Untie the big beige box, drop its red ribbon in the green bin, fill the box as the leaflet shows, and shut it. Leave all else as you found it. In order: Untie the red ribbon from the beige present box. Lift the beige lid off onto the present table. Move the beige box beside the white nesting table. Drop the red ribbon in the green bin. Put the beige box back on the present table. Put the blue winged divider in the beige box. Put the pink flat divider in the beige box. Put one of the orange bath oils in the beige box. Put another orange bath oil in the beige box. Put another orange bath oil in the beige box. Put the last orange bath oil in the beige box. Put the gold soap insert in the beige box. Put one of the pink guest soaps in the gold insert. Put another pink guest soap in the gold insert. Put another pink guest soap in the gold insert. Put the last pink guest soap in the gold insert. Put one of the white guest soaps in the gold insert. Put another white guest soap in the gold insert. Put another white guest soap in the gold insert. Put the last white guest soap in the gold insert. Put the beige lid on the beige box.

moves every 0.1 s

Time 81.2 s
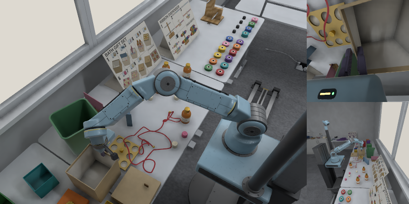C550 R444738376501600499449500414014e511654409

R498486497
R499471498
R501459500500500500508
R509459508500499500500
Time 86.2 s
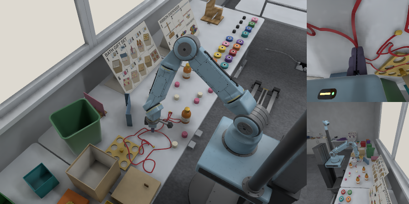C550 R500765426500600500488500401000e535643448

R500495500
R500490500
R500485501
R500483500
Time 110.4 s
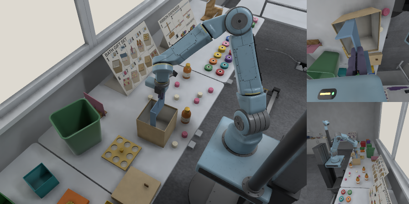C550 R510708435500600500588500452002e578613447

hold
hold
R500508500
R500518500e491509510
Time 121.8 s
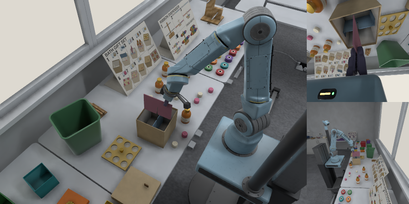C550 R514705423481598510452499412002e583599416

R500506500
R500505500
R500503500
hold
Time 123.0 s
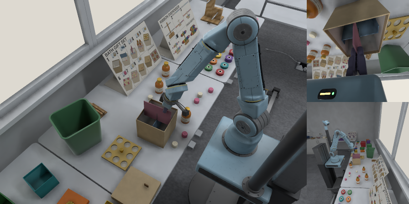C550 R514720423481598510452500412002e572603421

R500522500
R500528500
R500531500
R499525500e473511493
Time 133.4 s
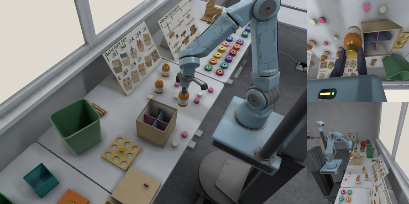C550 R537703439500600500462500408028e597601455

R456499477
R460502479
R473505485
R487508493
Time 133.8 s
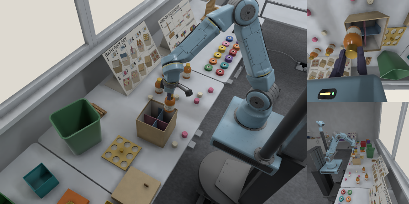C550 R518703429500600500462500408028e581608456

R496506498
R498502500
hold
hold
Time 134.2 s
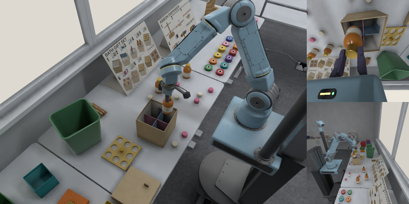C550 R517705428500600500462500408028e579609456

hold
R500508500
R500518500
R500530501
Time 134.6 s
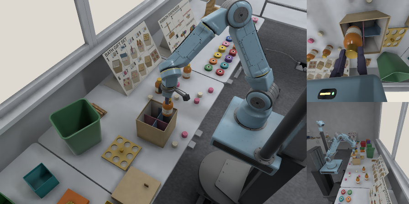C550 R517711428500600500462500408028e577610457

R500539501
R500544500e473520506
R500544500
R500544500
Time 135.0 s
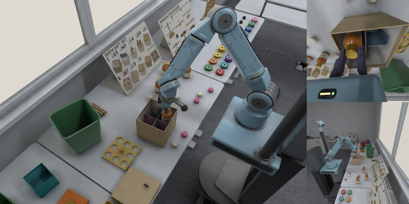C550 R517730429500600500462500408028e566618459

R500542500
R500534500
R500524500
R501516500
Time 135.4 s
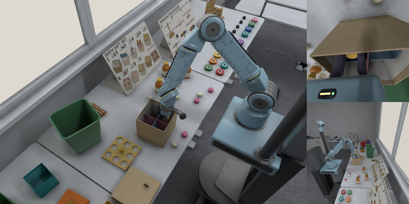C550 R517744428500600500462500408028e557626457

R501510500
R500504500
hold
hold
R500500500500500500510
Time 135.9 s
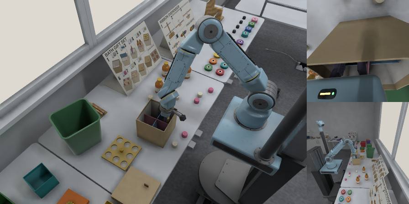C550 R517746428500600500462500408028e555628457

R500500500500500500508
hold
hold
R500499500
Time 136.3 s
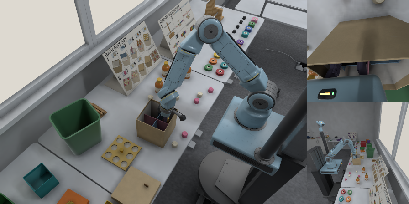C550 R517746428500600500462500408036e555628457

R500493499
R499484498
R499469498e519484505
R500456500e527478506
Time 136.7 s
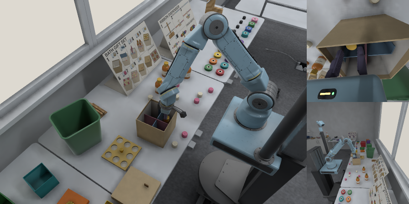C550 R517736428500600500462500408036e559624457

R500450506e532476506
R499452512500500500505e532479507
R497467528
R494484544
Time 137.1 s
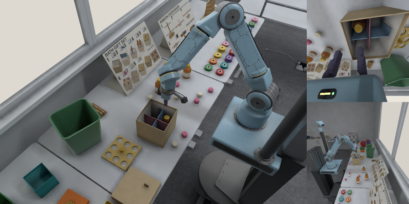C550 R516719436499600500462500408041e572615461

R493500553
R494509553
R494512553
R493513554
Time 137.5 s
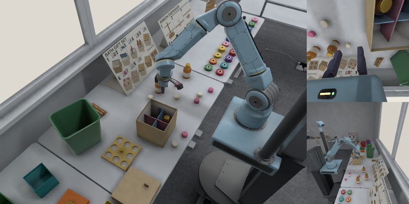C550 R513722460500600500462500408041e575618472

R493513553e501517529
R493512553e501518529
R494512554e501518527
R494512552e500519525
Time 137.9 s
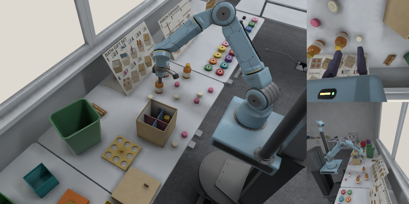C550 R510727483500600500462500408041e576626484

R494513551e500521524
R494513548
R496514531
R498515514
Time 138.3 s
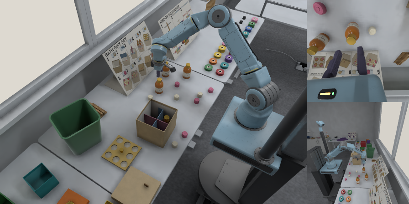C550 R508733499500600500462500408041e575634493

R499510503
hold
hold
hold
R500501500
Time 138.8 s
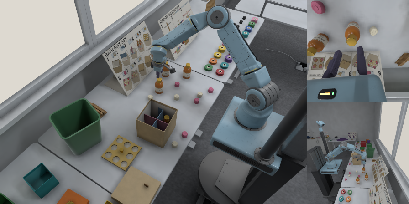C550 R508735500500600500462500408041e574636494

hold
hold
hold
R500505500
R500511499
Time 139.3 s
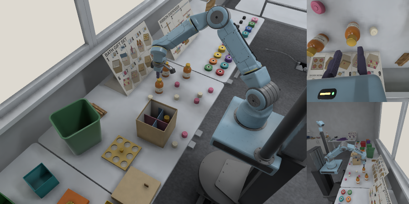C550 R508736500500600500462500408041e574636494

R500518499
R501521500
R501518501
R500513502
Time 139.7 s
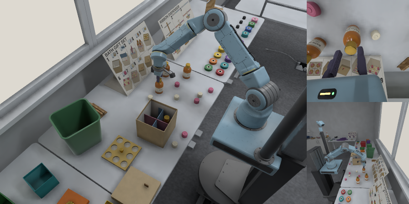C550 R508744500500600500462500408041e571641495

R500508502
R501505503
R501502502
hold
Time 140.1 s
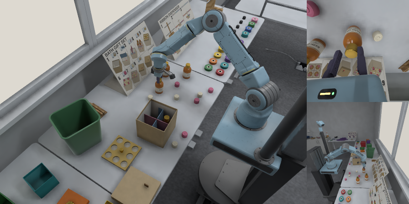C550 R509747501500600500462500408041e571642496

R500500500500500499460
hold
R500500500500500500500
hold
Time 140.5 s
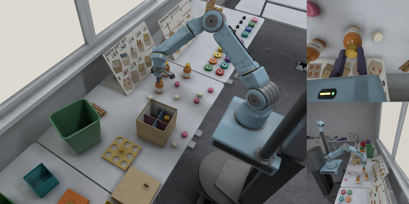C550 R509747501500600500462500408029e571642496

hold
hold
hold
hold
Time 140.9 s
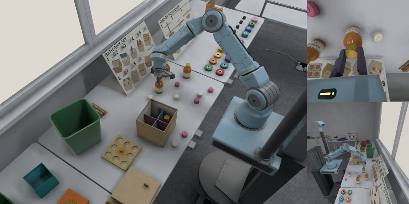C550 R509747501500600500462500408028e571642496

R500493500
R500484500
R501469500e512484496
R500457499e515478493
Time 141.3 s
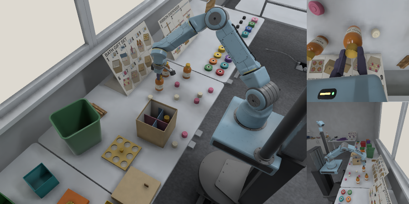C550 R509737501500600500462500408028e573638495

R499451495e515474488
R498452487e512475484
R497457477
R496463467
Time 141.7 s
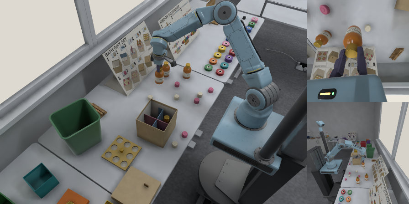C550 R508717493500600500462500408028e579627488

R494472458
R493481454
R493484452
R494486451e494490479
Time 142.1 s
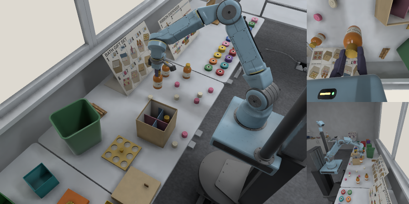C550 R505709473500600500462500408028e577620478

R493486451e494492480
R493486451
R493486451
R494487451
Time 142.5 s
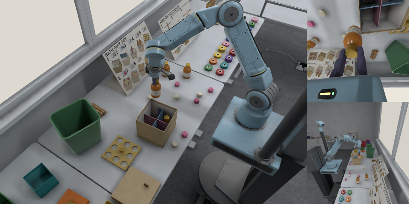C550 R502703452500600500462500408028e574617468

R494492454
R494497459
R496505474
R499511491
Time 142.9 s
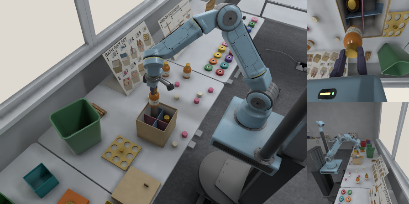C550 R500703437500600500462500408028e570616460

R500510500
hold
hold
hold
hold
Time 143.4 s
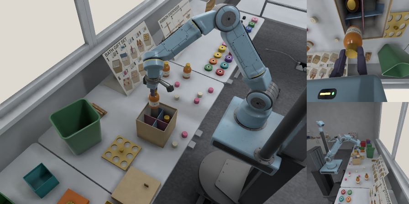C550 R500705438500600500462500408028e569617460

R500508500e496504505
R500518500
R499531501
R500540500
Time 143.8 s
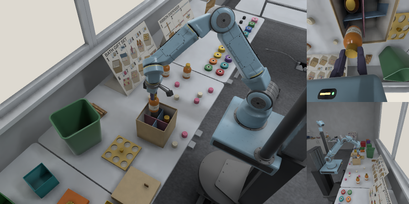C550 R500713438500600500462500408028e566620462

R500544500
R500543500
R500544500e480523505
R500542500
